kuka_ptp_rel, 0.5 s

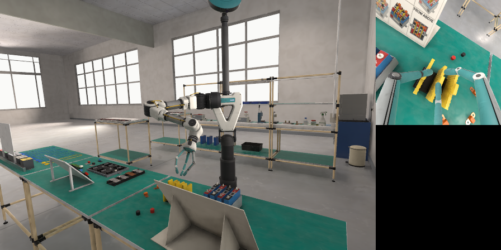R joints 84 63 -107 130 -144 83 16, 471 -306 175, 52 -29 -80, -49 -87 0, 31, tips 0 -22 199, 19 11 200, -19 11 199. Torso joints 542. Base. Camera 1608 -115 622, -98 -12 -14, -12 99 -4

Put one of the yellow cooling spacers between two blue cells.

PTP_REL {A1 -0.97, A2 -1.52, A3 0.32, A4 -1.83, A5 0.06, A6 -0.53, A7 0.31}
GRIP(31.4)
SET_base({forward 0.4, left -0.1, turn_left 0.03})
